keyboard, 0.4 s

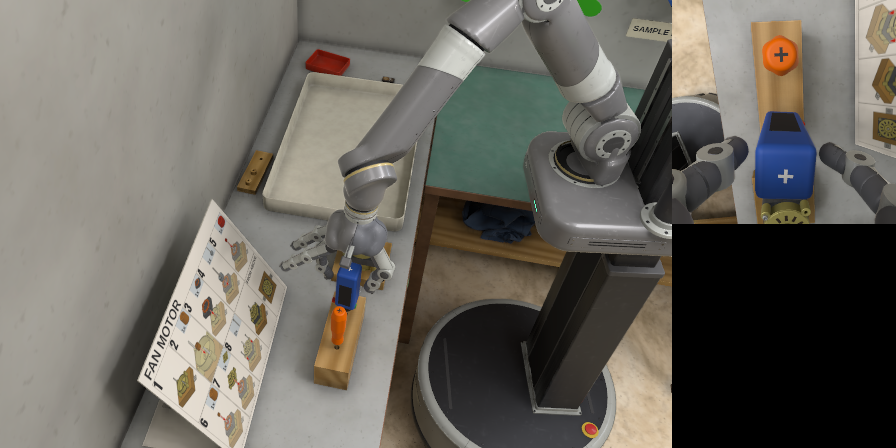R 60 1059 822, -6 100 -5, -95 -5 31, 64, tips 0 -44 176, 30 124 158, 0 42 178, -30 124 158. Camera 1255, 2 74 67, 100 -3 0

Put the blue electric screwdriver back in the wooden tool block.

> r15 index 0 1 -1
